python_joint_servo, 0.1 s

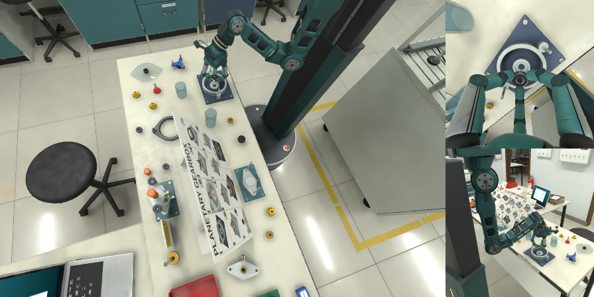R joints 36 -5 128 21 -87 153, 355 -149 78, 3 0 -100, -100 6 -3, 27, tips 0 -21 152, 19 11 151, -19 11 152. Torso joints 721. Base. Camera 681 379 787, -24 -29 -93, -86 51 6
arm.servo_j([0.631, -0.080, 2.229, 0.369, -1.515, 2.676])
arm.gripper.move(0.027)
arm.move_thumb(0.000, -0.021, 0.152)
arm.move_index(0.019, 0.011, 0.151)
arm.move_middle(-0.019, 0.011, 0.152)
torso.move(0.721)
base.move(0.000, 0.000, 0.000)

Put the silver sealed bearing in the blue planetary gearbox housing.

arm.servo_j([0.620, -0.085, 2.185, 0.342, -1.478, 2.673])
arm.gripper.move(0.012)
arm.move_thumb(0.000, -0.012, 0.148)
arm.move_index(0.009, 0.004, 0.146)
arm.move_middle(-0.010, 0.002, 0.147)
